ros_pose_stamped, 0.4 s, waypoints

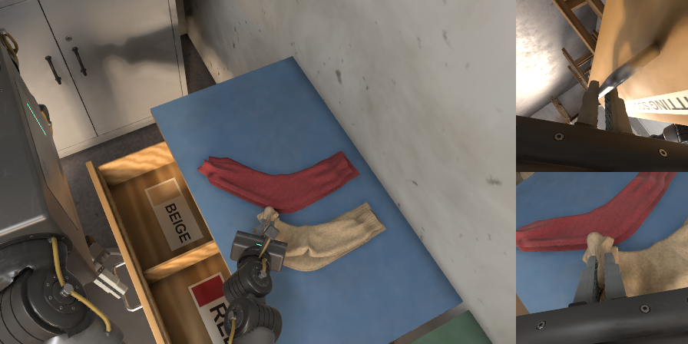R 488 -133 855, 54 66 -53, 77 -64 0, 8. L 127 -85 708, 50 -76 -42, 67 3 74, 10. Base. Camera 242 -523 1926, 23 43 -87, 91 -42 4
right_pose: {position: {x: 0.4877, y: -0.1328, z: 0.8554}, orientation: {x: -0.791, y: -0.373, z: -0.439, w: 0.208}}
right_gripper: {position: 0.0080}
left_pose: {position: {x: 0.1272, y: -0.0854, z: 0.7076}, orientation: {x: 0.696, y: 0.475, z: -0.010, w: 0.539}}
left_gripper: {position: 0.0098}
base: {forward: 0.0000, left: 0.0000, turn_left: 0.000}

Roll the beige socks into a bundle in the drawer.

right_pose: {position: {x: 0.4889, y: -0.1345, z: 0.8577}, orientation: {x: -0.789, y: -0.373, z: -0.442, w: 0.208}}
right_gripper: {position: 0.0044}
left_pose: {position: {x: 0.1272, y: -0.0855, z: 0.7075}, orientation: {x: 0.694, y: 0.470, z: -0.010, w: 0.545}}
left_gripper: {position: 0.0001}
base: {forward: 0.0003, left: 0.0000, turn_left: 0.001}
